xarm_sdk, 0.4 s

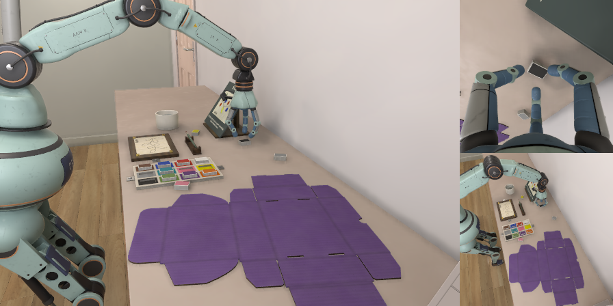R 638 4 45, 0 0 -100, 100 7 0, 45, tips 0 -31 146, 26 15 146, -27 15 147. Base. Camera 237 -1127 418, 28 89 -35, 96 -30 0
arm.set_servo_cartesian([637.8, 4.2, 45.2, 179.9, 0.0, 94.1])
arm.set_gripper_position(271)
arm.move_thumb(0.0, -31.0, 146.3)
arm.move_index(26.3, 14.9, 146.4)
arm.move_middle(-26.8, 15.1, 146.8)
base.move(0.0, 0.0, 0.0)

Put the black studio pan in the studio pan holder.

arm.set_servo_cartesian([638.2, 4.0, 38.0, 179.8, 0.0, 94.6])
arm.move_thumb(0.0, -30.8, 146.3)
arm.move_index(26.2, 14.7, 146.1)
arm.move_middle(-26.5, 14.8, 146.7)
base.move(0.0, -0.2, 0.0)
